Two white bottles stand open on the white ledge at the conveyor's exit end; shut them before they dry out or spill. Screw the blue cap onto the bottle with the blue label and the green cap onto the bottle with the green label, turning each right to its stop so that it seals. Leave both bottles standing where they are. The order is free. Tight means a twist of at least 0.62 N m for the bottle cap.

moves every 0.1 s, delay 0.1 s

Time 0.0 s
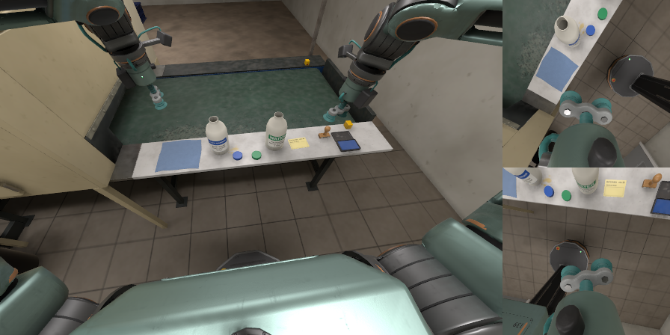C556 R561579344488599504587508549040e612514288 L438574354506600507545503411040e413508281

hold
R495506503501495500500 L502504500501501499500
R487515507501488499500 L505511500502503498500
R477525513502478498500 L509520501503505497500
R469534518503471497500 L512527502505506496500
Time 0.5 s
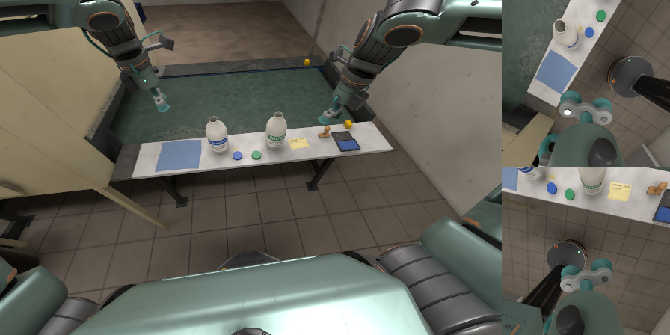C556 R557583346489599503580507559040e610514291 L439577354508599508543504410040e411509282

R465539521503467497500 L513530502506507495500
R464540521503465498500 L514531501506507495500
R465540520503464498500 L515531501507508495500
R465541520503465498500 L516530501507508495500
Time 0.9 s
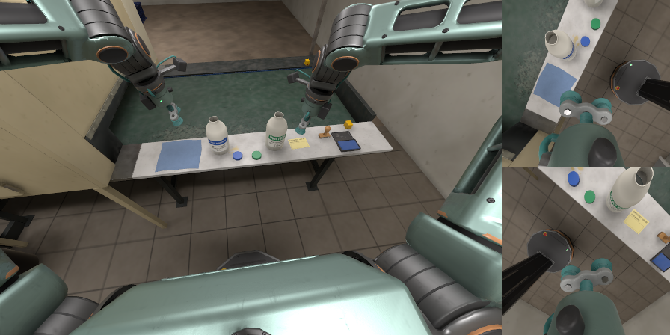C557 R543599355492600502543501590040e597516304 L445590355515598515534509406040e404515284

R465541520502465498500 L516530501507508495500
R465541521502465498500 L515530502508508495500
R465541521502465499500 L516530502509509496500
R466541521502465499500 L517529502509509495500
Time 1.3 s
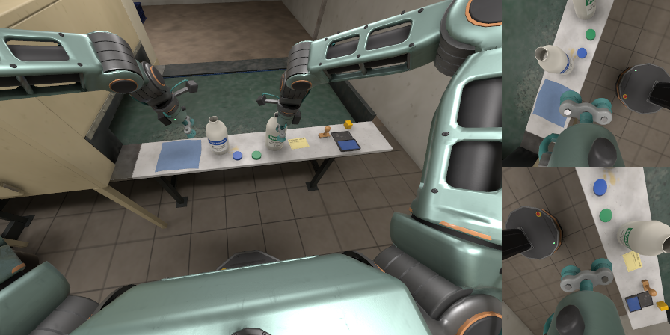C557 R528617363495600501494499600040e579522316 L452603356524594523523518404040e399522287

R467542522502465499500 L518529503510510495500
R469543522502465498500 L518529503511510495500
R471544523501465498500 L518529503513510495500
R473545523501466499500 L519528504514511495500
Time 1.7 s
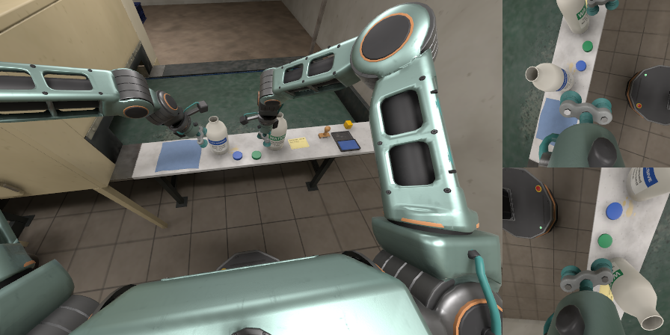C556 R514635372497600500446498584040e559534325 L460616357534588533510531406040e396530292

R479548524501467499500 L520527504514511495500
R487550525501469499500 L520527504514511496500
R494546523501474499500 L518524504513509496500
R497538519501479499500 L515520503511507497500
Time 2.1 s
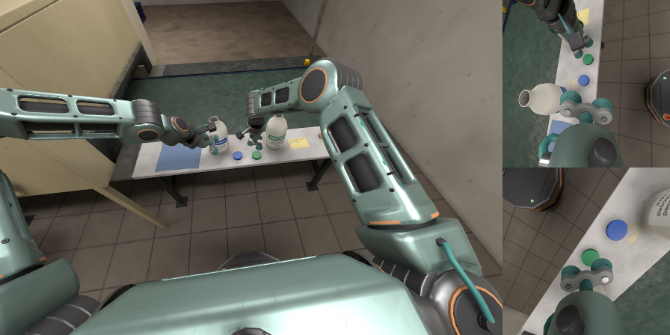C556 R507655383499600499414500551040e542552330 L468627359545578543498549413040e394540297

R499526514501485500500 L510514501508505498500
R499514508501492500500 L506508500505503499500
R501506504501497500500 L503503500
R500502501
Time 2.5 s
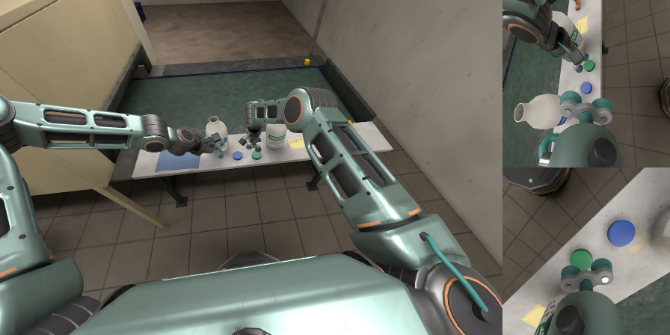C557 R506665388500600500406500534040e536565330 L472633360550572548494558419040e394547300

L500500500501500500500
R500500500500500500500
hold
hold
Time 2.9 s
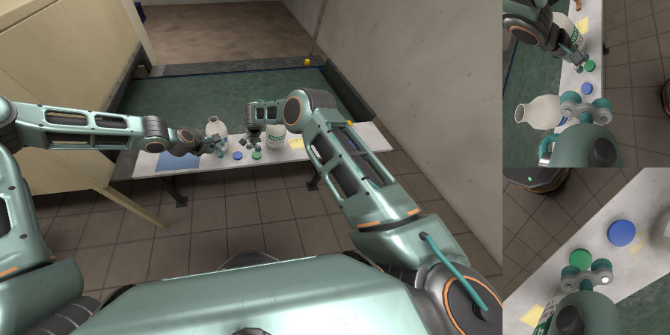C556 R506665388500600500406500534040e535566331 L472633360550572549494559419040e394548301

R500502500
R498510503
R495519506
R495522506
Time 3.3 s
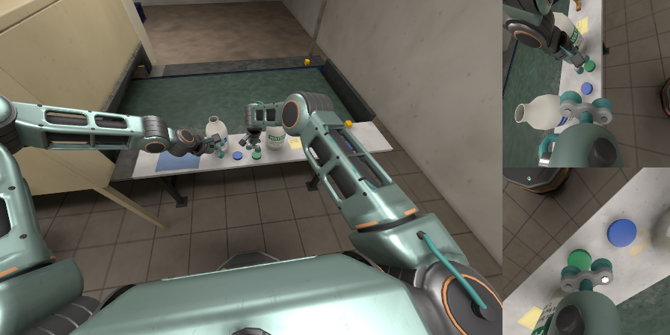C556 R505668389500600500406500534040e535568331 L472633360550572549494559419040e394548301

R497520504
R499514502
R500509501500500500460
R500506500
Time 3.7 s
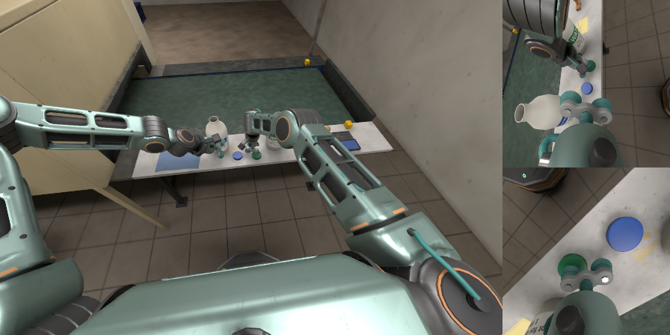C557 R504675390500600500406500534040e532579330 L472633360550572549494559419040e394548300

R500505500
hold
R500501500
hold
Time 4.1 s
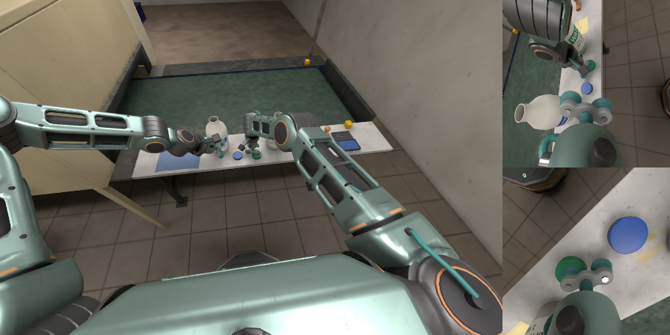C557 R504677390501600499406501534000e532581330 L472633360550572549494559419040e394548300

hold
R500488501 L505501503503500500500
R500474501501499503500 L510502506508499500500
R500459501501497503500 L515502509512498500500
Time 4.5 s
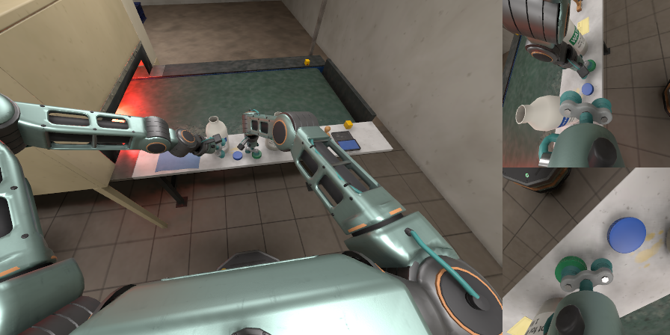C557 R504673390503600499406503534000e531580329 L473633361550570551494561421040e394548301

R500451500501493503500 L518502511515497500500
R500445501501485503500 L519502512517497500500
R500445501500477503500 L519503512517497500500
R500445501499470503500 L520504512517497500500
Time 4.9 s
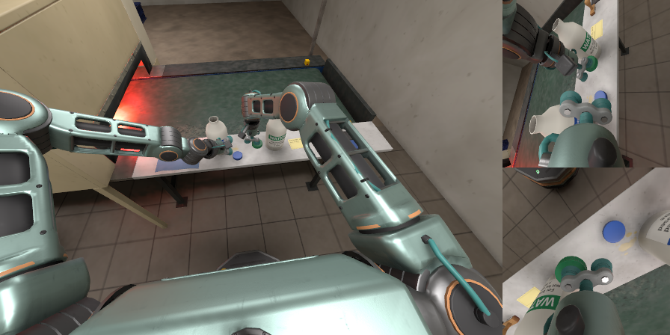C556 R504653390503600500402503518000e532561329 L480634366547558567496577436040e399554306

R500446501499465503500 L522505512517496500500
R502448502499461503500 L523507512516496500500
R505453502499459503500 L523509511515497500500e523528514
R509462504499456503500 L524511510513497500500e526528513
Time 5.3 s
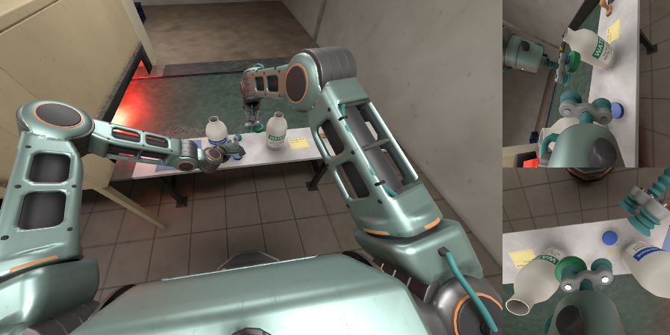C556 R505630391503600501406503466000e532544324 L490637371544541580499590456040e407563312

R512471506498455503500 L524513509512497500500e530526513
R515479508497455503500 L524514509511498500500e533525510
R518484509497455503500 L523514509510498500500e533524508
R520490509497455502500 L523514508509498500500
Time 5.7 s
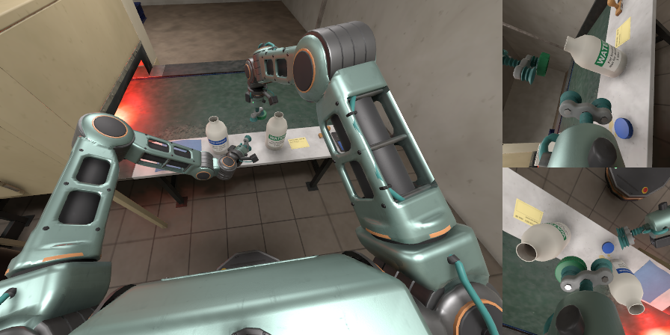C556 R510618393502600502446503416000e534536321 L500642375541527587500596471040e419574317

R521493509497455502500 L523515506508498500500
R523497509496455502500 L523516506508498500500
R524499510496456502500 L523516507508498500500
R524501510496456501500 L523516507508499500500
